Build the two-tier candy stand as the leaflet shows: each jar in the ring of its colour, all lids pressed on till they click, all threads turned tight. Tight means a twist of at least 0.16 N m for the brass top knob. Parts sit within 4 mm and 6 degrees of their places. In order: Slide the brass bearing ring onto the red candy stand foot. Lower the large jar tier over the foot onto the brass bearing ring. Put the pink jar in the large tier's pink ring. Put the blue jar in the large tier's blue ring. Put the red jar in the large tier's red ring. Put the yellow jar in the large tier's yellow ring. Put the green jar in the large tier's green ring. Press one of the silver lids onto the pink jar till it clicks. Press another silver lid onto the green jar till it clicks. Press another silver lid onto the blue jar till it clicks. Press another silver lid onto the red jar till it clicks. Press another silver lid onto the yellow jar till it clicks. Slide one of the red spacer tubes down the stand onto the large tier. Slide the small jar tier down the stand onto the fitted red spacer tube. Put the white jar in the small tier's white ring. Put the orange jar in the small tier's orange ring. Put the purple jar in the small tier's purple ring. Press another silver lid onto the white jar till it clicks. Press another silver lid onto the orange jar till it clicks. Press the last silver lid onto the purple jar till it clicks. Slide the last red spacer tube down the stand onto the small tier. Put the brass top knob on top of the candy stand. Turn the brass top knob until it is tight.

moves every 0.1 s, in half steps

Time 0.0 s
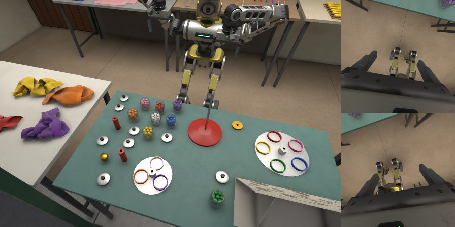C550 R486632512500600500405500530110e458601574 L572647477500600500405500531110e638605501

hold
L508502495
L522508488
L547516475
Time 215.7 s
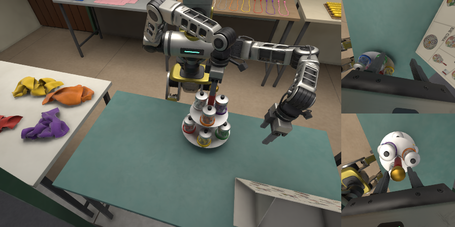C550 R544634394500600500479499402048e491574443 L593662357483599504480501402068e637614418

R498500499500398500500
R498500499500392500500
R500500500500392500500
R502500501500392500500
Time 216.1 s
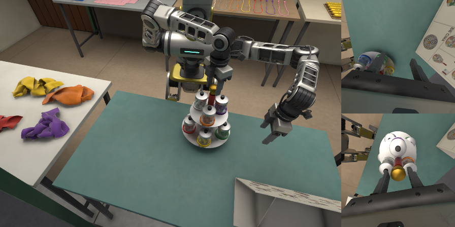C550 R544634394500600500555500416048e486577438 L593662357483599504480501402068e637614418

R500500500500392500500
R501500498500392500500
R500500500500392500500
R500500500500392500500
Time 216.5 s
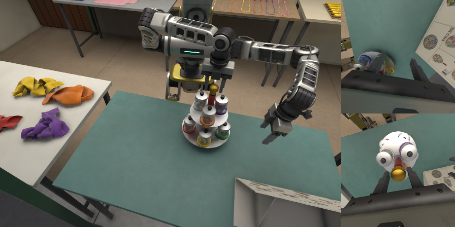C550 R544634394500600500598500482048e482582432 L593662357483599504480501402068e637614418

R500500500500392500500e491516485
R500502500500390500500
R502500501498390499500
R500500500500392500500
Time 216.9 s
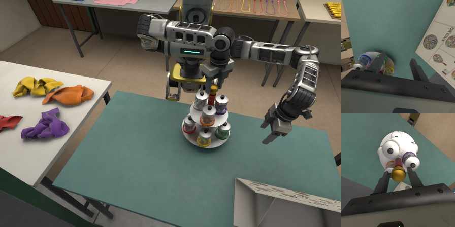C550 R544634394501600500581500559048e480586429 L593662357483599504480501402068e637614418

R500500500500392500500
R500502500500392500500
R500500500500392500500
R500500500500392500500
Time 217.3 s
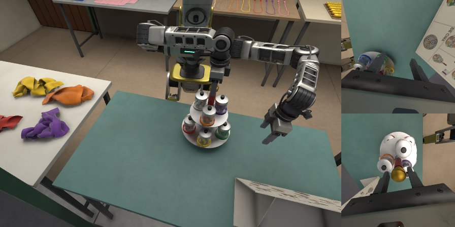C550 R544634394500600500514500599048e479591425 L593662357483599504480501402068e637614418

R500500500500392500500e499516490
R500500500500390500500
R500500500500390500500
R500500500500392500500
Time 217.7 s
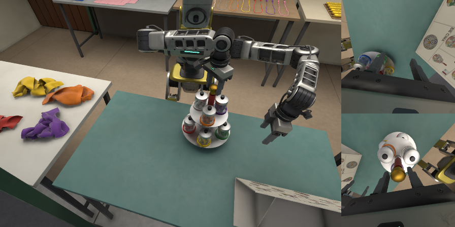C550 R544634394500600500438500579048e479595422 L593662357483599504480501402068e637614418

R500500500500392500500
R500500500500392500500e502512494
R500502500500392500500e502496501
R502500501500390500500
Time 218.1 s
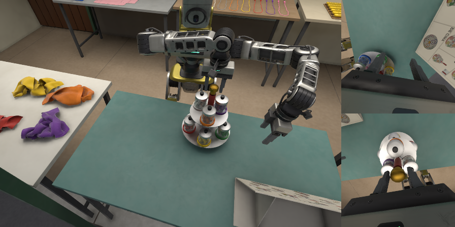C550 R544634394500600500401500510048e479597421 L593662357483599504480501402068e637614418

R499500502500390500500e503494502
R500500500500394500500
R500500500500428500500e502498501
R500500500500470500500
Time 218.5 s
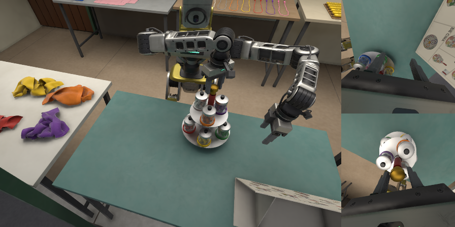C550 R544634394500600500413500450048e480597421 L593662357483599504480501402068e637614418

hold
R500500500500500500479
hold
hold
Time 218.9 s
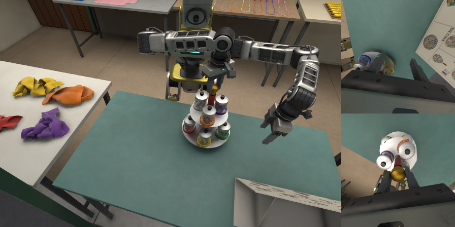C550 R544634394500600500414500449036e480597422 L593662357483599504480501402068e637614418

hold
R498500499499504502500
R498500499499538502500
R498500499500580500500
R498500499500604500500
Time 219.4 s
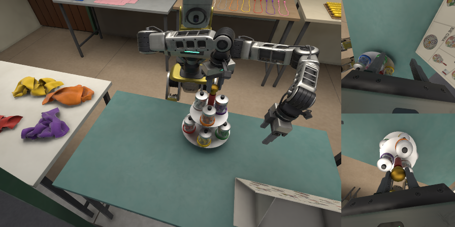C550 R544634394500600500403500475036e479596422 L593662357483599504480501402068e637614418

R498500499501610503500
R498500499502610501500
R498500499500610500500e500476514
R498500499499610502500
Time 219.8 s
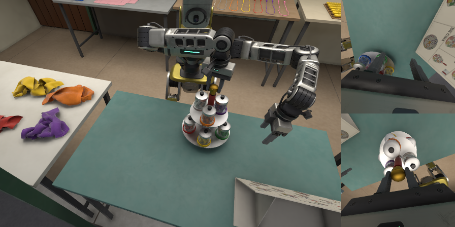C550 R544634394501600501415500553036e479592424 L593662357483599504480501402068e637614418

R498500499501610503500
R498500499502610501500
R498500499502610501500e505476518
R498500499502610501500
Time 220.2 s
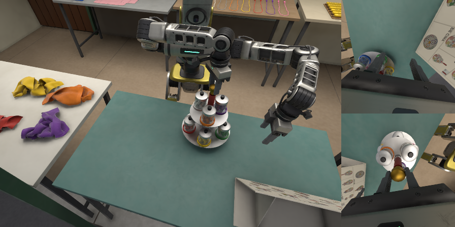C550 R544634394501600500480500598036e480587428 L593662357483599504480501402068e637614418

R498500499502610501500
R498500499502610501500
R498500499502610501500
R498500499502610501500e514476523
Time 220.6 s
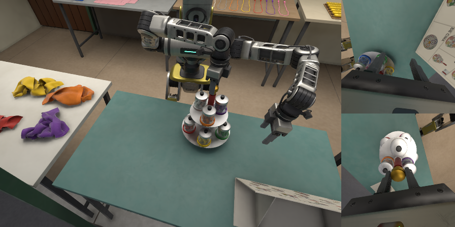C550 R544634394501600499557500582036e482583431 L593662357483599504480501402068e637614418

R498500499502610501500
R498500499500610500500
R498500499500610500500
R498500499500610500500e519480526
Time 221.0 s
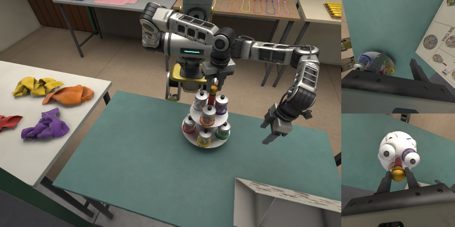C550 R544635394500600499599500515036e485578436 L593662357483599504480501402068e637614418

R498500499500610500500
R498500499500610500500e514488519
R498500499500610500500e506494509
R498500499500610500500e502498504
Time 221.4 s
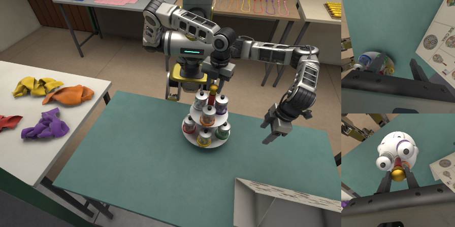C550 R544635394500600500579500438036e488576440 L593662357483599504480501402068e637614418

R498500499500610500500e500500500
R498500499500610500500e499502497
R498502499500610500500
R498502499500610500500
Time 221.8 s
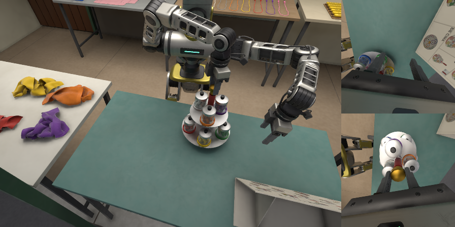C550 R544635394500600500509500400036e489575440 L593662357483599504480501402068e637614418

R498502499500606500500
R498500499500572500500
R498500499502530501500
hold
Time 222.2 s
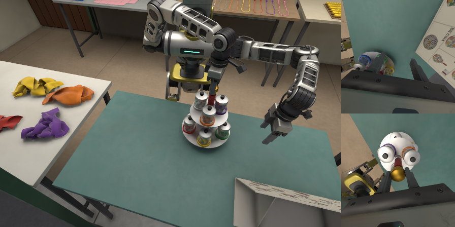C550 R544635394500600500458500409036e492574444 L593662357483599504480501402068e637614418

hold
R498500499500500500511
hold
hold
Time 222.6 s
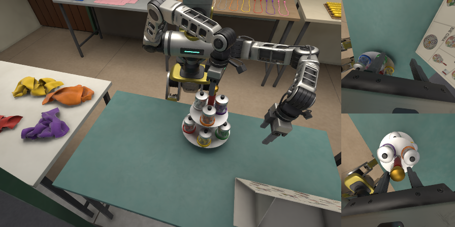C550 R544635394500600500457500410047e492574444 L593662357483599504480501402068e637614418

hold
R502502501500482500500
R500502500500442500500
R500500500500406500500
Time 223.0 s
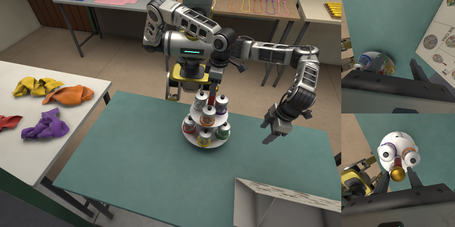C550 R544635394500600500475500403047e491574442 L593662357483599504480501402068e637614418

R500500500500392500500
R500500500500390500500
R500500500500390500500
R500500500500392500500
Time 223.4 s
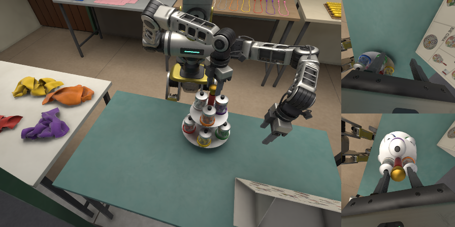C550 R544635394500600500553500415047e486578437 L593662357483599504480501402068e637614418

R500500500500392500500
R500500500500390500500
R500500500500390500500
R500500500500392500500
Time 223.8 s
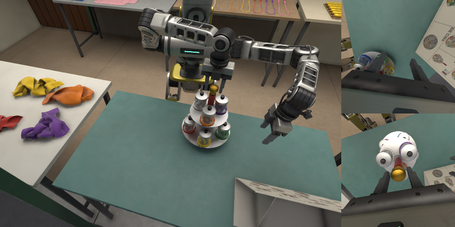C550 R544635394500600500598500480047e482583431 L593662357483599504480501402068e637614418

R500500500498392499500
R500500500500390500500
R500500500500390500500e494518487
R500500500500392500500
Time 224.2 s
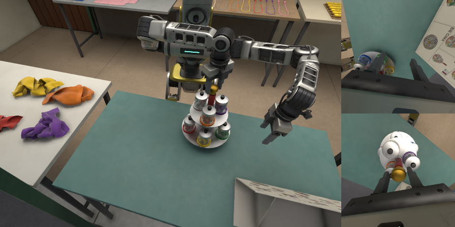C550 R544635394500600500582500557047e480587428 L593662357483599504480501402068e637614418

R500500500500392500500
R500500500500390500500
R500502500500390500500
R500500500500390500500
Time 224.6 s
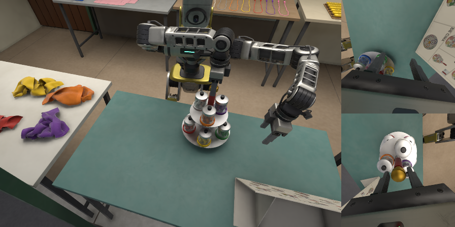C550 R544635394501600500516500599047e479592424 L593662357483599504480501402068e637614418

R500500500500390500500
R500500500500390500500
R500500500500392500500e500512493
R500500500500392500500
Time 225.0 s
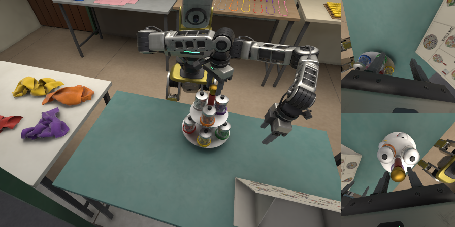C550 R544635394500600500439500579047e479596422 L593662357483599504480501402068e637614418

R500502500500390500500
R500502500500390500500e501504498
R500500500500390500500
R500498500500390500500e502500501
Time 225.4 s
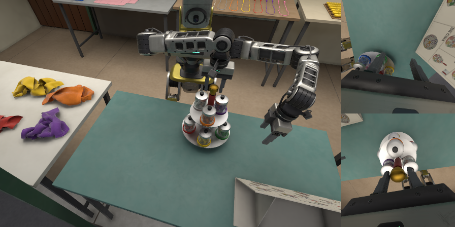C550 R544635394500600500401500510047e479598421 L593662357483599504480501402068e637614418

R500500500500390500500e502494504
R500500500500408500500
R499500502500450500500
R500500500500484500500
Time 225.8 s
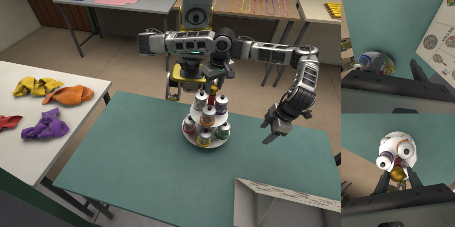C550 R544635394500600500413500450047e479598421 L593662357483599504480501402068e637614418

hold
R500500500500500500479
hold
hold
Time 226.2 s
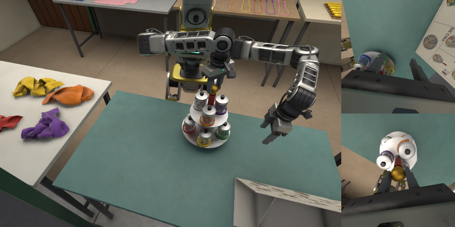C550 R544635394500600500414500449036e479598421 L593662357483599504480501402068e637614418

hold
R498500499499518502500
R498500499499560502500
R498500499500594500500
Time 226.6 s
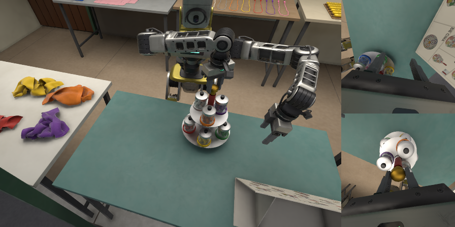C550 R544635394500600500406500466036e479597421 L593662357483599504480501402068e637614418

R498500499501608503500e500478512
R498500499502610501500
R497500498500610500500
R497500498501610503500
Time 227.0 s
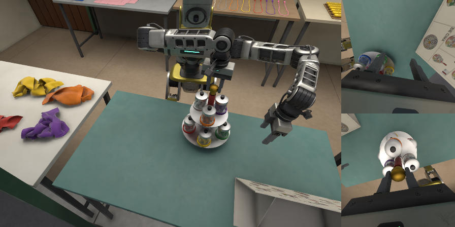C550 R544635394501600501410500544036e479593423 L593662357483599504480501402068e637614418

R497500498501612503500e504476517
R497500498501612503500
R497500498501610503500
R497500498502610501500
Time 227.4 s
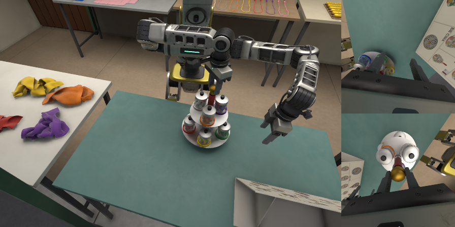C550 R544635394501600500470500595036e480588427 L593662357483599504480501402068e637614418

R497500498502610501500
R496500500502610501500e509476520
R497500501502610501500
R497500501502610501500
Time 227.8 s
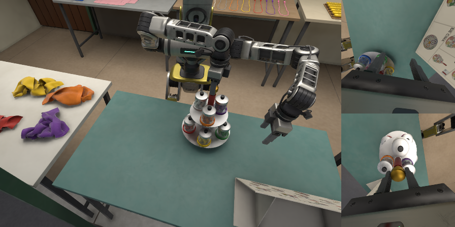C550 R544635394501600499549500587036e481584430 L593662357483599504480501402068e637614418

R497500501502610501500
R497500501502610501500e515478524
R497500501503610499500
R497500501503610499500
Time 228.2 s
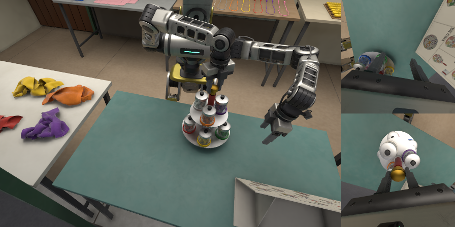C550 R544635394500600499597500525036e484579435 L593662357483599504480501402068e637614418

R497500501500610500500
R497500501500610500500e522478528
R498500499500610500500e514486519
R498500499500610500500e506496506
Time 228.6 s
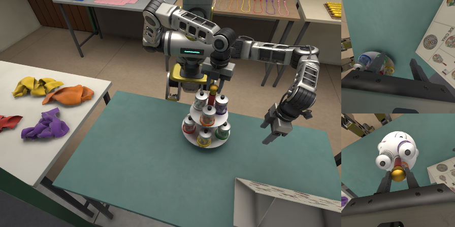C550 R544635394500600499585500447036e488576439 L593662357483599504480501402068e637614418

R498500499500610500500e502500501
R498502499500610500500e502500501
R498502499500610500500e498500499
R498502499500610500500
